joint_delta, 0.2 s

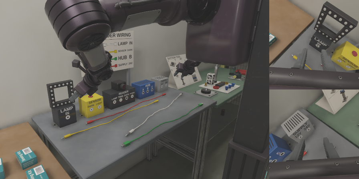R joints -10 75 -31 117 5 -54 107, 481 -398 154, 69 -33 -64, -58 -78 -23, 45. L joints 2 81 -37 122 -8 -52 116, 491 370 189, 71 24 -66, 47 -86 19, 34. Torso joints 864. Base. Camera -233 684 476, 70 -64 -32, -68 -74 0

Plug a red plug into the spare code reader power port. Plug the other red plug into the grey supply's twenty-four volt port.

R562384406468683398421500 L516369428446699389414500 B500500500
